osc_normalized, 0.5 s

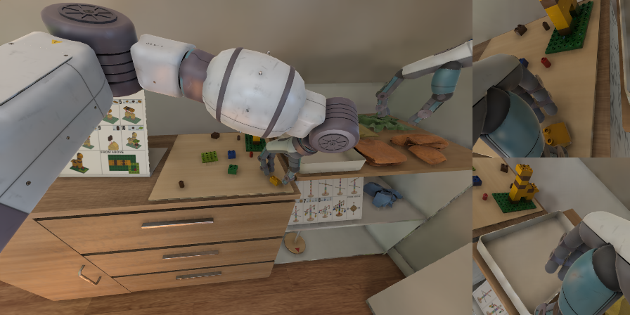R 759 -332 1090, 0 0 -100, 71 70 0, 45, tips 21 25 153, 30 90 154, 6 90 154. L 673 -38 893, -1 0 -100, -67 -74 0, 46, tips 22 -25 153, 30 -91 154, 5 -91 154. Base. Camera 263 18 1249, 79 16 -59, 20 -98 0

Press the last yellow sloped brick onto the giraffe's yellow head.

[0.000, 0.000, 0.000, 0.000, 0.000, 0.000, 0.24, 0.000, 0.000, 0.000, 0.000, 0.000, 0.000, 0.000, 0.000, 0.000, 0.006, 0.002, -0.075, 0.004, -0.008, -0.015, 0.23, 0.000, 0.000, 0.000, 0.000, 0.000, 0.000, 0.000, 0.000, 0.000, 0.000, 0.000, 0.000]
